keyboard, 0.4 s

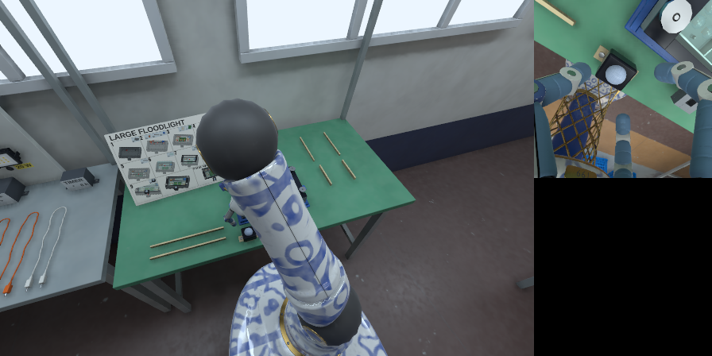R -72 697 395, 0 100 0, 92 0 39, 71, tips 0 -44 147, 37 21 146, -37 22 147. Base. Camera 1604, 0 77 64, 100 0 0

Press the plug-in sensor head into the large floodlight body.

> d1 f7 s4 i1 q37
